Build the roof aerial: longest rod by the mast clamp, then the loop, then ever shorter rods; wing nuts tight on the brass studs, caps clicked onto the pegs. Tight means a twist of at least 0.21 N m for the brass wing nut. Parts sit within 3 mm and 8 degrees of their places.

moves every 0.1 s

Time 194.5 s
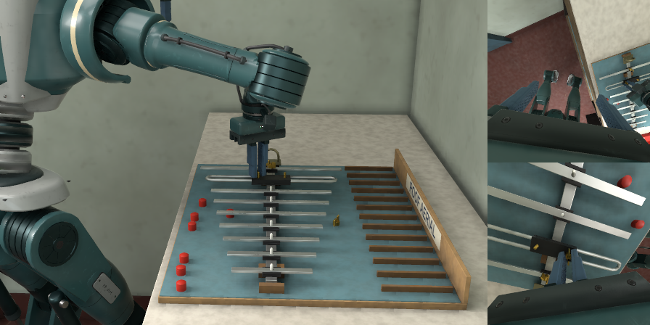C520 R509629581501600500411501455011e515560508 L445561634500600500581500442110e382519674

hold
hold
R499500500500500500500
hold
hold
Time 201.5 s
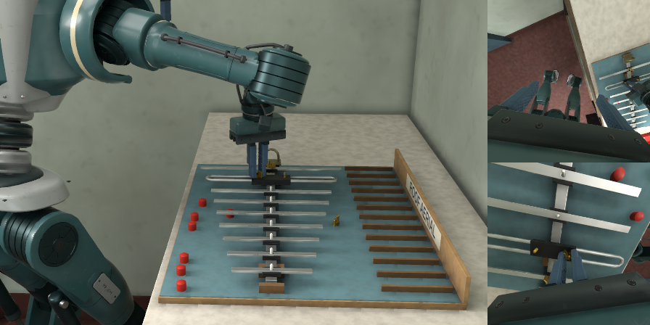C520 R509630581501600500406501466011e515559508 L445561634500600500581500442110e382519673

hold
hold
R500500500500500500500
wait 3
R500500500500484501523
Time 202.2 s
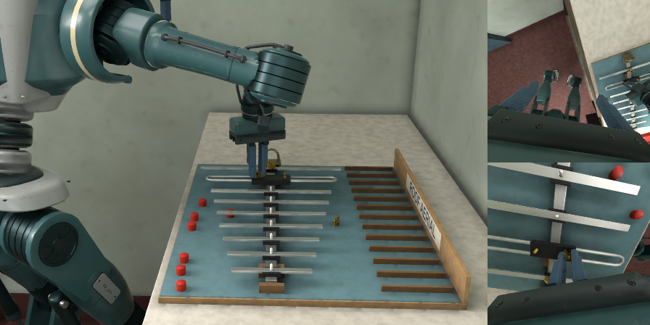C520 R509630581501600500406501467011e515559508 L445561634500600500581500442110e382519673

R500501500500468501500
R500501501500455500500
R500500501500449499500
R500499500500445500500
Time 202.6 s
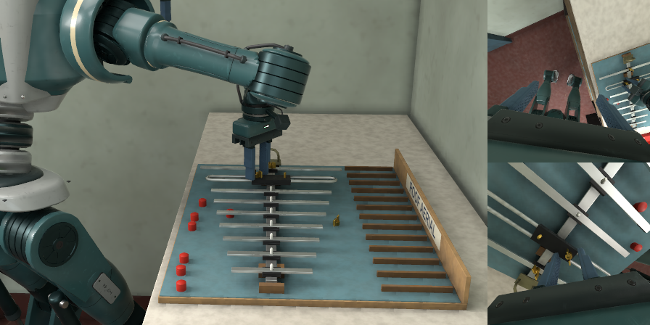C520 R509630581500600500439500421034e515559508 L445561634500600500581500442110e382519673

R500500500500443500500
R500500500500443500500
R500500500500444500500
R500500500500444500500
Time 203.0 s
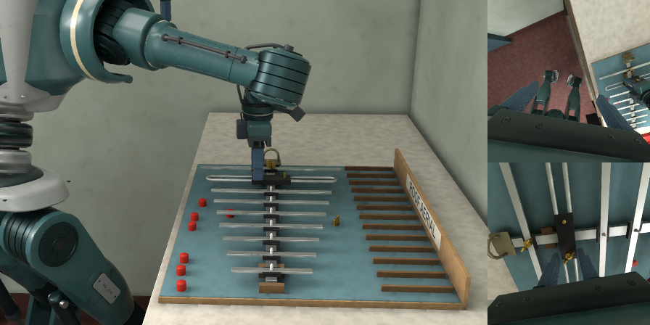C520 R509630581500600500515500401034e515559508 L445561634500600500581500442110e382519673

R500500500501443500500
R500500500501443500500
R500500500500444500500
R500500500500444500500
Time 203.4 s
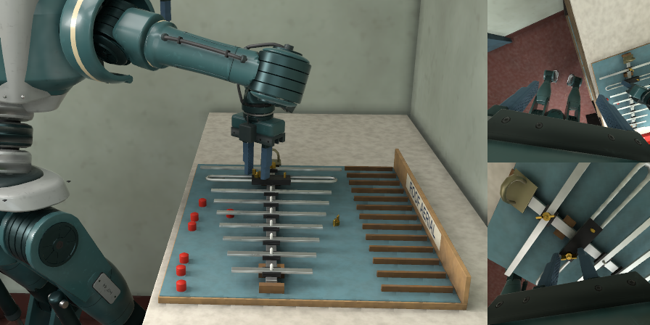C520 R509630581499600500582500442034e515559508 L445561634500600500581500442110e382519673

R500500500501443500500
R500500500501443500500
R500500500500444499500
R500500501500444499500
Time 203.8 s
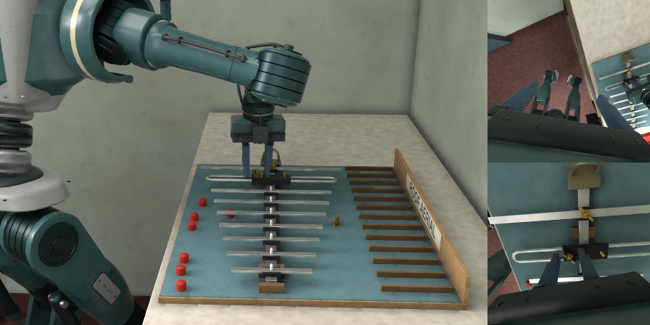C520 R509630581500600500598500520034e515559508 L445561634500600500581500442110e382519673

R500500501500445500500
R500500500500451500500
R500500500500461500466
R500500500500477500500
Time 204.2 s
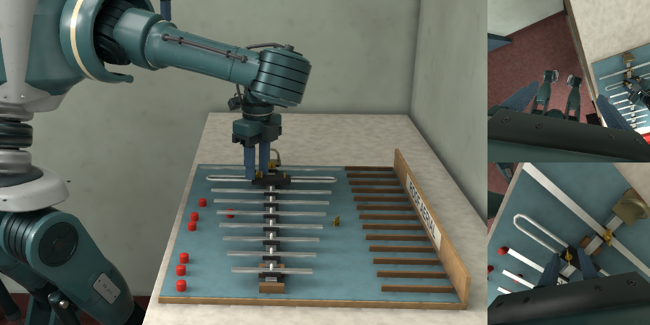C520 R509630581500600500563500578033e515559509 L445561634500600500581500442110e382519673

hold
hold
hold
hold
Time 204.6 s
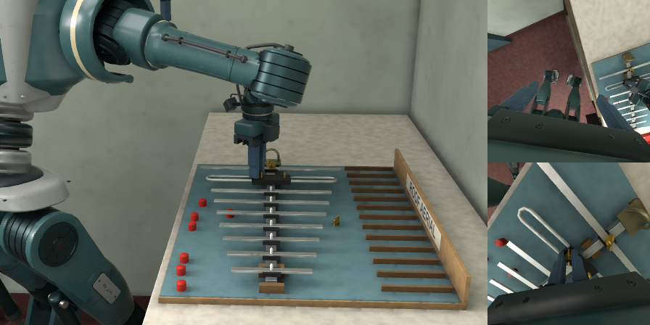C520 R509630581500600499557500582012e515559509 L445561634500600500581500442110e382519673

hold
hold
R500500500500514500500e501496500
R500500500500530500500
R500500500500544500500
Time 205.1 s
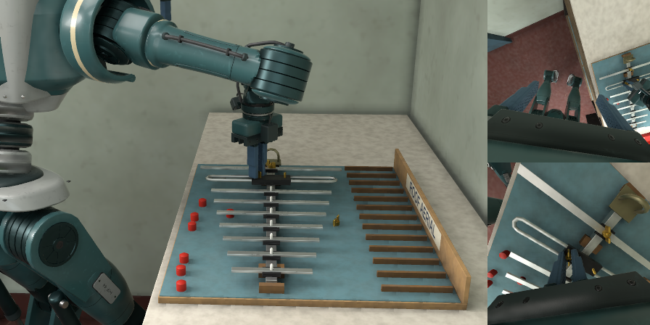C520 R509630581500600500577500563012e516558509 L445561634500600500581500442110e382519673

R500500500500552500500
R500500500500556500500
R500500500500557500500
R500500499500557500500
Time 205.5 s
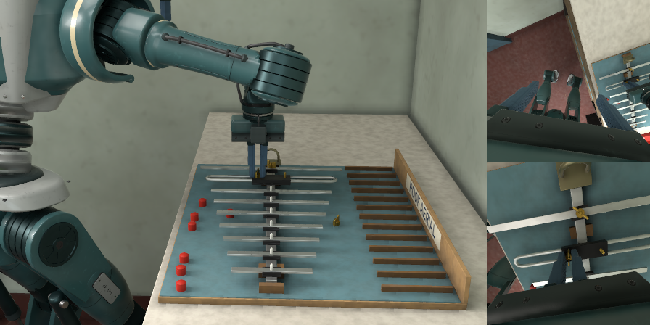C520 R509630581500600500599500489012e515559509 L445561634500600500581500442110e382519673

R499500499500556501500
R499500499500556500500
R499500499500557500500
R499500499500557501500
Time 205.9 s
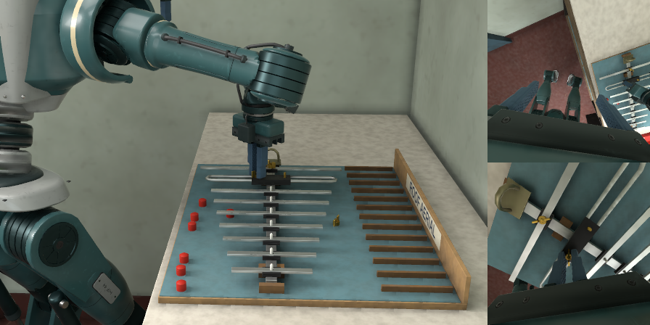C520 R510630581500600501568500427012e515559508 L445561634500600500581500442110e382519673

R498500499500557501500
R498500500499556501500
R498500500499556501500
R498500500500557501500e501497502
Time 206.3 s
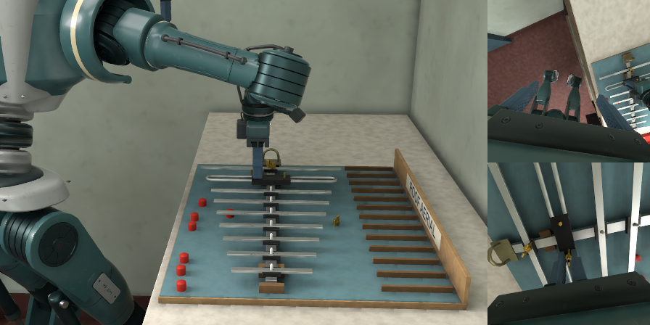C520 R510630581500600500495500400011e515560508 L445561634500600500581500442110e382519673

R498500500500557501500
R498500500500556501500
R498500501500555501500
R498500501500549500500
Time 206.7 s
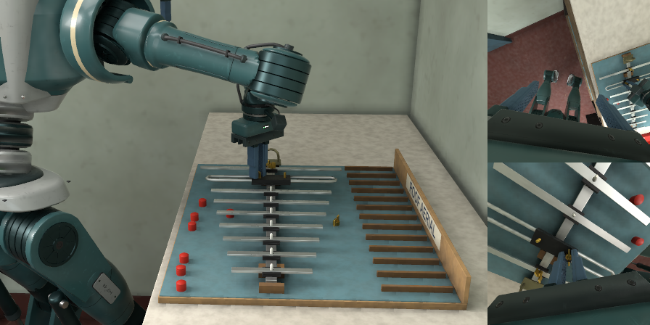C520 R510630581500600500424500435011e515559508 L445561634500600500581500442110e382519673

R498500501500539500500
R498500501500523501500
hold
hold
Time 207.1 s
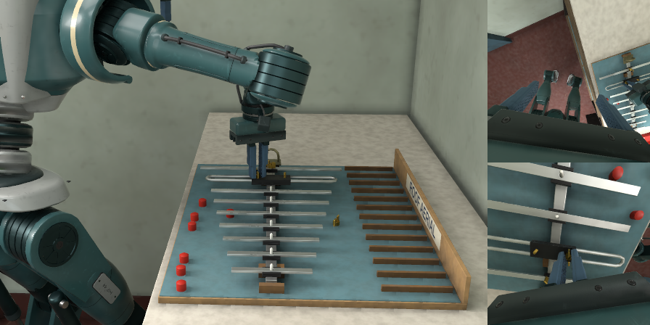C520 R509630581501600500406501467011e515560508 L445561634500600500581500442110e382519673

hold
R499500501500486500522
R499500500501471500500
R500500500501458500500
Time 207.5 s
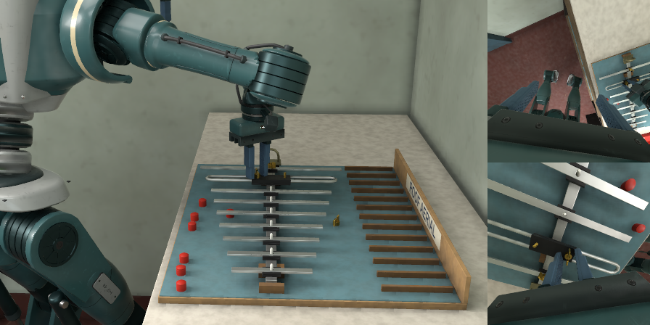C520 R509630581501600500414501450024e515559508 L445561634500600500581500442110e382519673

R501500500500451500500
R501500501500447500500
R500500501500447500500
R500500500500447500500
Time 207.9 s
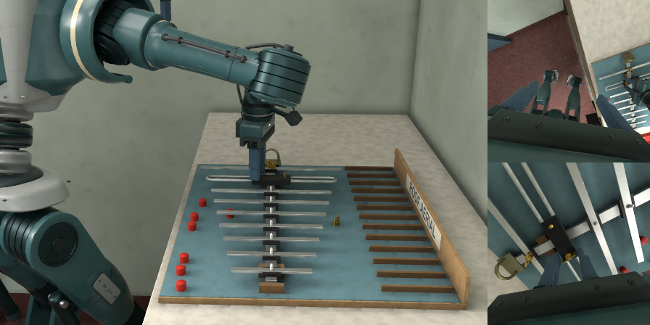C520 R509630581500600500478500402033e515559508 L445561634500600500581500442110e382519673

R500500500500447500500
R500500500500447500500
R499500500500447500500
R499500500500447500500
